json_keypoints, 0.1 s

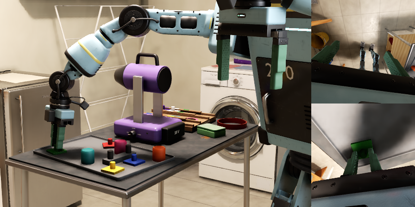R 481 -639 32, 13 0 -99, -4 100 0, 26. L 526 215 360, 0 0 -100, 0 -100 0, 110. Base. Camera 1165 781 483, -60 -78 -20, -79 61 0
{"right": {"points": [465.5, -639.3, 151.5, 482.2, -661.6, 32.5, 480.2, -616.0, 32.5]}, "left": {"points": [525.4, 214.9, 479.6, 526.0, 149.8, 359.6, 525.8, 279.8, 359.6]}, "base": [0.0, 0.0, 0.000]}

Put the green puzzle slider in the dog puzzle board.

{"right": {"points": [465.6, -639.3, 151.4, 481.8, -652.1, 32.5, 480.7, -625.5, 32.5]}, "left": {"points": [525.4, 215.0, 479.5, 526.1, 149.9, 359.6, 525.9, 279.9, 359.5]}, "base": [0.0, 0.1, 0.000]}
